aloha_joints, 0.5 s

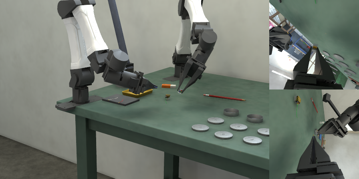R joints -2 -13 162 -27 37 58, 316 -150 86, 54 78 -31, 9 32 94, 2. L joints 38 28 93 17 58 6, 390 -83 78, 11 -77 -63, 74 48 -47, 16. Camera 1432 -1308 522, -70 66 -27, 69 73 0
[0.669, 0.482, 1.620, 0.304, 1.004, 0.107, 0.21, -0.032, -0.225, 2.827, -0.480, 0.645, 1.010, 0.03]

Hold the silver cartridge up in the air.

[0.448, 0.175, 2.198, -0.013, 0.653, 0.275, 0.17, 0.390, 0.037, 2.742, -0.936, 1.007, 1.209, 0.00]
